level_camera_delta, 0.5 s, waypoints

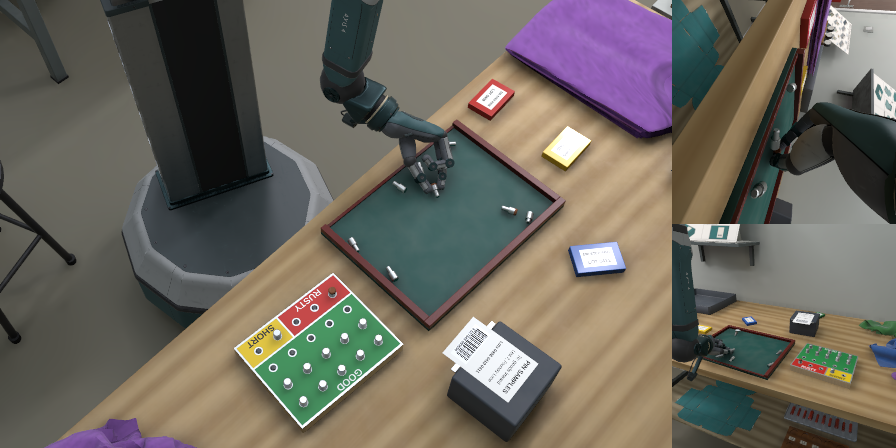R 155 1114 789, 24 58 -78, 96 -4 27, 1, tips 14 35 125, 16 58 126, 6 44 74. Camera 1133, -1 84 54, 100 1 0

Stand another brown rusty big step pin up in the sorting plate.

R500487500502501499499t502511497i502488497m500500495
